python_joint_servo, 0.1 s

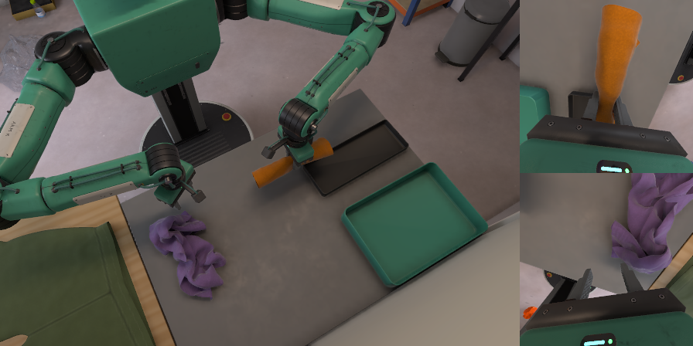R joints 89 41 -90 120 89 -91 45, 479 -144 862, -1 -1 -100, 55 -84 1, 54. L joints 90 44 -89 112 89 -90 -24, 542 176 876, 4 -1 -100, -100 3 -4, 26. Torso joints 516. Base. Camera 899 -113 1767, -38 19 -91, 49 87 -2
right.servo_j([1.561, 0.723, -1.571, 2.094, 1.561, -1.584, 0.789])
right.gripper.move(0.054)
left.servo_j([1.579, 0.766, -1.551, 1.950, 1.551, -1.571, -0.417])
left.gripper.move(0.026)
torso.move(0.516)
base.move(0.000, 0.000, 0.000)

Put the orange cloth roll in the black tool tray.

right.servo_j([1.562, 0.732, -1.558, 2.084, 1.575, -1.593, 1.066])
left.servo_j([1.590, 0.877, -1.556, 1.945, 1.491, -1.537, -0.513])
left.gripper.move(0.023)
torso.move(0.514)
